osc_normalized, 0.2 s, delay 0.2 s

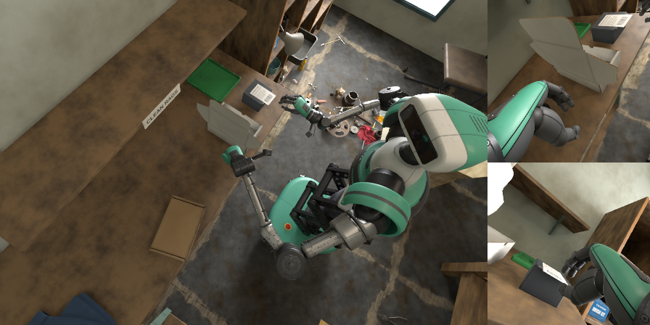R 509 -184 897, 83 1 -56, 56 -1 83, 17, tips 15 31 124, 24 63 125, 6 63 125, -10 40 66, -22 39 60. L 505 232 970, -17 -10 -98, -86 50 9, 34, tips 15 -22 124, 23 -71 125, 6 -71 126, -10 -40 66, -21 -39 60. Base. Camera 368 626 1965, 11 -37 -92, -82 -55 13

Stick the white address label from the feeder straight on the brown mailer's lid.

[0.108, 0.004, -0.027, -0.003, -0.013, -0.001, 0.64, 0.000, 0.000, 0.000, 0.000, 0.000, 0.000, 0.000, 0.000, 0.000, 0.000, 0.000, 0.000, 0.000, 0.000, 0.000, -0.001, 0.005, -0.003, 0.000, 0.000, 0.000, 0.29, 0.000, 0.000, 0.000, 0.000, 0.000, 0.000, 0.000, 0.000, 0.000, 0.000, 0.000, 0.000, 0.000, 0.000, 0.000, 0.000, 0.000, 0.000]
